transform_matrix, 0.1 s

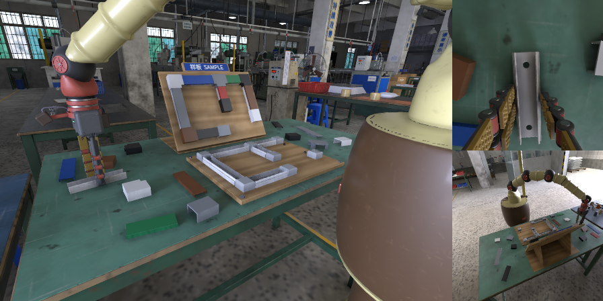R 708 412 24, 0 0 -100, -99 14 0, 35. Base. Camera 98 597 307, 61 -71 -36, -75 -66 2
matrix: -0.144 -0.990 -0.002 0.708 -0.990 0.144 0.000 0.412 0.001 0.002 -1.000 0.024; gripper: 0.035
base: 0.000 0.000 0.000

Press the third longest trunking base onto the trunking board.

matrix: -0.145 -0.989 -0.002 0.708 -0.989 0.145 -0.001 0.411 0.001 0.002 -1.000 0.024; gripper: 0.000
